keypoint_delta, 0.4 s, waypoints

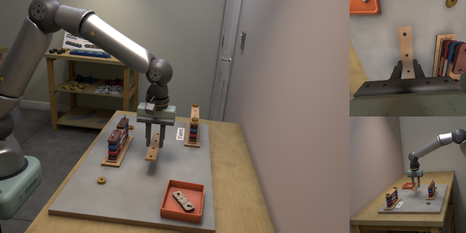R -27 417 794, 0 100 0, -100 0 8, 29. Base. Camera 501, 3 38 93, 100 -8 0

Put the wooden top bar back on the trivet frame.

R437448527495499499504499499 B500500500
